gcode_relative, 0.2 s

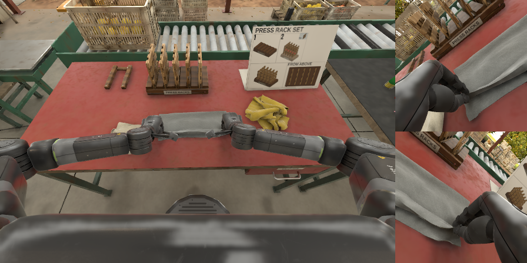R 448 -123 831, 20 1 -98, 98 3 20, 0, tips 15 42 125, 22 51 126, 4 48 126, -13 47 122, -28 49 110. L 432 168 831, 20 1 -98, -98 -3 -20, 0, tips 16 -41 125, 21 -53 126, 5 -48 126, -13 -47 122, -28 -49 109. Base. Head 0 57. Camera 67 0 1414, 53 0 -85, 0 -100 0

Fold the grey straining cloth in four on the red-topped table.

T1 G91 G1 X0.2 Y-0.4 Z-0.1 A0.0 B0.5 C0.0 S0.0
T1 M100 (thumb) -0.5 -2.4 2.0
T1 M100 (index) 0.1 1.8 1.1
T1 M100 (middle) -0.2 1.5 0.4
T1 M100 (little) 0.0 1.0 0.0
T2 G91 G1 X-0.2 Y0.1 Z-0.8 A0.0 B0.3 C0.0 S0.0
T2 M100 (thumb) -0.4 2.1 2.4
T2 M100 (index) 0.2 -2.2 1.1
T2 M100 (middle) -0.2 -1.6 0.8
T2 M100 (ring) 0.0 -1.5 0.0
T2 M100 (little) -0.5 -1.0 0.0
